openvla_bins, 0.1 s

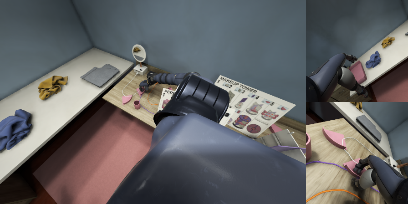R -83 -100 952, 0 56 83, -89 -38 26, 21, tips 15 29 125, 23 65 125, 6 65 126, -9 40 66, -21 39 59. L -581 263 197, -34 30 89, 73 68 5, 96, tips 15 12 123, 24 -105 124, 6 -106 125, -10 -40 66, -21 -39 60. Base. Head -59 56. Camera 752, 0 -56 -83

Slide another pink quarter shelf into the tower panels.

128 128 128 128 128 128 31 128 130 128 128 126 128 128 126 128 128 128 128 128 128 128 128 128 128 128 128 128 255 128 128 128 128 128 128 128 128 128 128 128 128 128 128 128 128 128 128 128 128
